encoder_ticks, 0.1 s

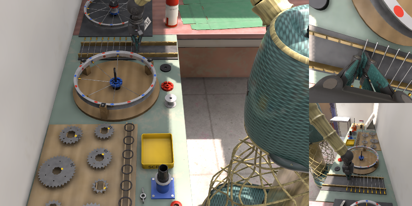R joints 132 28 -3 99 -32 -32 84, 723 -476 56, 1 0 -100, 98 17 1, 1. Torso joints 787. Base. Camera 375 949 1130, 12 -69 -72, -98 -18 0
3551,2372,2014,3176,1685,1682,3002,1,787,0,0,2048

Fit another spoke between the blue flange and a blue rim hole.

3587,2351,2008,3192,1709,1664,3048,0,788,0,0,2048
